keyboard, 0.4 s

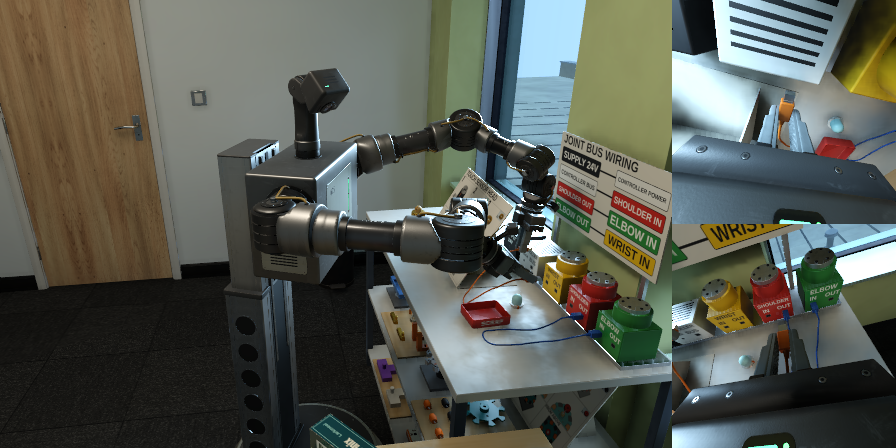R 477 628 1162, 83 55 6, 7 0 -100, 16. L 560 683 1452, -14 99 -2, 12 0 -99, 16. Base. Camera 1601, -1 38 93, 100 2 0

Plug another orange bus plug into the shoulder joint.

R> d5 f13 w24 e1 j1 x16 L> f53 x16
